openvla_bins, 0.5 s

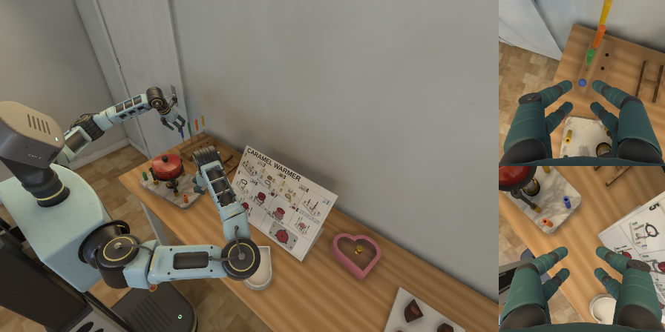R -154 81 893, -11 47 88, 97 -15 20, 38, tips 19 -27 131, 19 27 131, -19 27 131, -19 -27 131. L -368 -203 1180, 13 39 91, 92 28 -26, 27, tips 19 22 131, 19 -22 131, -19 -22 131, -19 21 131. Base. Camera 874, 4 -73 -68

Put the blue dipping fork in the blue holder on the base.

128 128 128 128 128 128 87 128 128 128 128 128 128 128 128 128 128 128 128 128 128 129 128 128 128 61 128 128 128 128 128 128 128 128 128 128 128 128 128 128 128
